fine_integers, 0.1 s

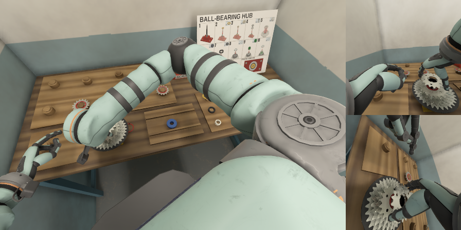R 414 -3 100, 5 -30 -95, 94 33 -5, 79, tips 14 7 107, 19 98 100, 3 98 105. L 389 111 137, 17 -69 -71, -98 -5 -18, 0, tips 27 -66 80, 24 -92 102, 4 -34 54. Base. Camera 94 -42 578, 41 -34 -84, -58 -81 5
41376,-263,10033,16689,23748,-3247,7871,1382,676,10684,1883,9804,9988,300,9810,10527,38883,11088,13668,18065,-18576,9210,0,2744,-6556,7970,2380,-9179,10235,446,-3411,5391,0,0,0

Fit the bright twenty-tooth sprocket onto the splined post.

41441,-333,9940,16689,23754,-3246,6376,1314,1440,10701,1856,9483,10139,326,9401,10680,38880,11095,13666,18065,-18575,9210,0,2736,-6565,7974,2423,-9127,10249,443,-3413,5381,-7,6,0
